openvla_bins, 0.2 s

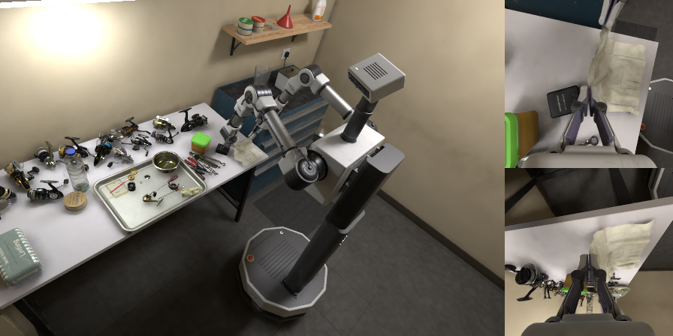R -3 -195 1791, -61 68 40, 52 73 -44, 2. L -105 -132 1691, 7 20 98, 82 54 -17, 2. Camera 1940, 21 -69 -70

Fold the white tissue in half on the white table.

137 133 121 140 110 126 0 136 133 122 135 139 153 0
